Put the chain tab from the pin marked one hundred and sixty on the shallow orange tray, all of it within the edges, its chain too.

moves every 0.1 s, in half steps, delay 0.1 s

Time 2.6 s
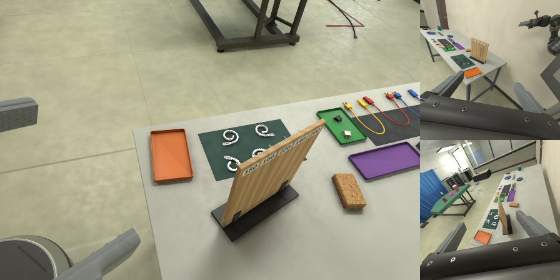C549 R482539275562533571570519431110e412564200 L355561421581531450447501415110e244569446

hold
R501500502
R506502508503500505500
R515508517505500511500
R528514531509500518500
R539520545510500526500e551486522
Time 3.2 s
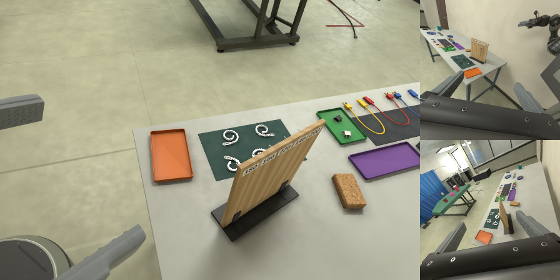C549 R483540277561534572569522431110e414564200 L355561421581531450447501415110e244569446

R548526559513500536500e566482533
R555536574514502542500e574476540
R558548585512506549500e580470548
R560560598509508556500e589468562
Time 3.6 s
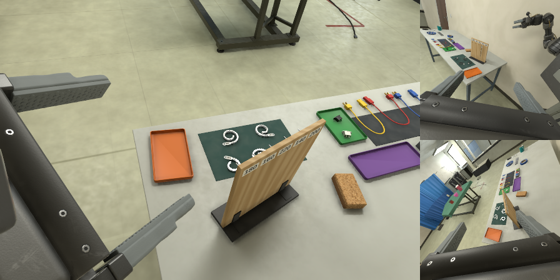C549 R492545288552541575562543434110e425560206 L355561421581531450447501415110e244569446

R561570609506512559500e596470576
R559582618501518562500e598464589
R553596621495522564500e594462599
R546608620490528562500e587460609
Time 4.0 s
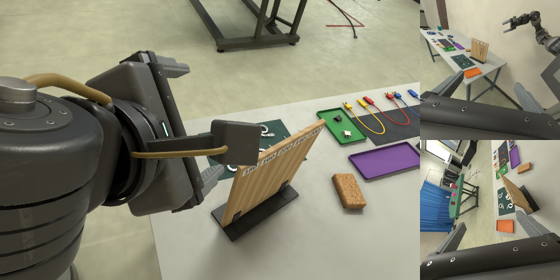C549 R504559308538556574534565432110e444554220 L355561421581531450447501415110e244570446

R539616614484534559500
R534616604478538551500
R527620594472542544500e561470633
R523614580471544536500e550470633
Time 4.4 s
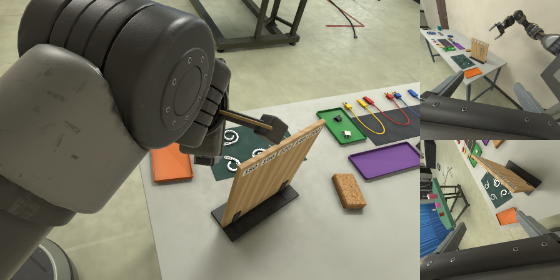C549 R512581331525576560491563423110e460547244 L355561421581531450447501415110e244569446

R523602567470546525500e539470632
R522592551468546517500e528478628
R523578540469546508500e517478625
R524564531471544500500e509478622
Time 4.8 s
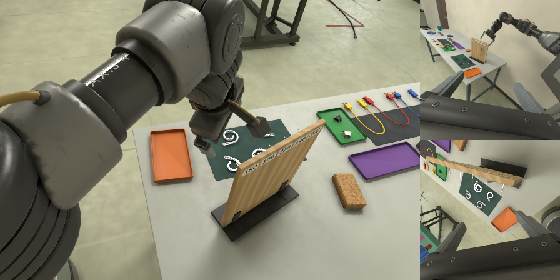C549 R517603345522591535456542420110e468541270 L355561421581531450447501415110e244569446

R525548524474540492500e502484607
R525532519477536489500e496488599
R523522516481530489500e492488586
R521512512487524486500e492490572
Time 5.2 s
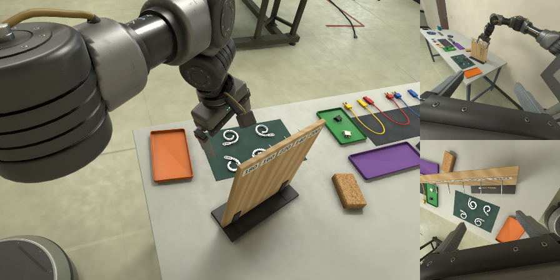C549 R522613351531594511436529429110e469538292 L355561421581531450447501415110e244569446

R518506509490520487500
R512502507493514490500
R506500504497508493500
R503500501498504496500
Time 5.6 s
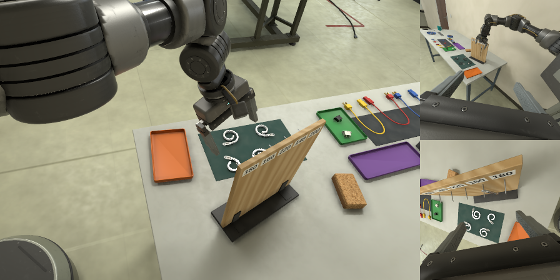C549 R525615353539592499428529437110e467537304 L355561421581531450447501415110e244569446

hold
hold
hold
R510508493501502497460
